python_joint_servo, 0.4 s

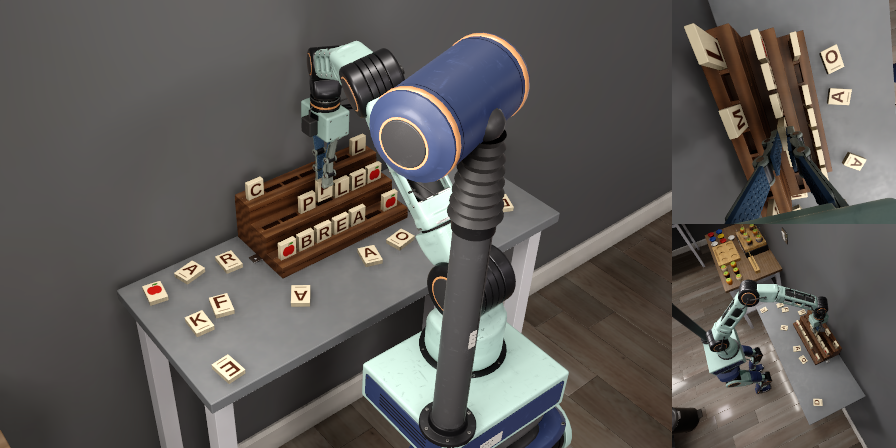R joints -3 42 -25 79 19 63 65, 600 -118 143, 1 1 -100, -100 -2 -1, 11. Torso joints 383. Base. Camera -667 789 1245, 63 -47 -62, -59 -80 0
arm.servo_j([-0.058, 0.738, -0.429, 1.372, 0.336, 1.099, 1.129])
arm.gripper.move(0.011)
torso.move(0.383)
base.move(0.000, 0.000, 0.000)

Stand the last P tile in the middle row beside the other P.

arm.servo_j([-0.055, 0.750, -0.424, 1.381, 0.341, 1.079, 1.125])
arm.gripper.move(0.000)
